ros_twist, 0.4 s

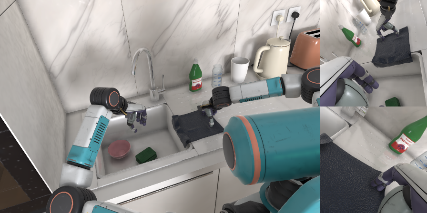R 618 -111 931, -1 1 -100, 99 -17 -1, 76, tips 14 1 122, 24 92 122, 6 93 122, -9 32 79, -18 32 70. L 544 229 1068, 0 0 -100, -58 81 0, 33, tips 15 -24 122, 21 -71 123, 5 -71 122, -13 -72 119, -27 -74 108. Camera -125 307 1653, 77 -20 -60, -31 -95 -9

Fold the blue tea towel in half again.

right_twist: {linear: {x: -0.001, y: 0.106, z: 0.000}, angular: {x: 0.00, y: 0.00, z: 0.00}}
right_gripper: {position: 0.074}
right_thumb: {thumb_x: 0.003, thumb_y: 0.001, thumb_z: -0.001}
right_index: {index_x: 0.000, index_y: 0.000, index_z: 0.000}
right_middle: {middle_x: -0.002, middle_y: -0.003, middle_z: 0.001}
right_ring: {ring_x: 0.000, ring_y: 0.000, ring_z: 0.000}
right_little: {little_x: 0.000, little_y: 0.000, little_z: 0.000}
left_twist: {linear: {x: 0.000, y: 0.000, z: 0.000}, angular: {x: 0.00, y: 0.00, z: 0.00}}
left_gripper: {position: 0.033}
left_thumb: {thumb_x: 0.000, thumb_y: 0.000, thumb_z: 0.000}
left_index: {index_x: 0.000, index_y: 0.000, index_z: 0.000}
left_middle: {middle_x: 0.000, middle_y: 0.000, middle_z: 0.000}
left_ring: {ring_x: 0.000, ring_y: 0.000, ring_z: 0.000}
left_little: {little_x: 0.000, little_y: 0.000, little_z: 0.000}
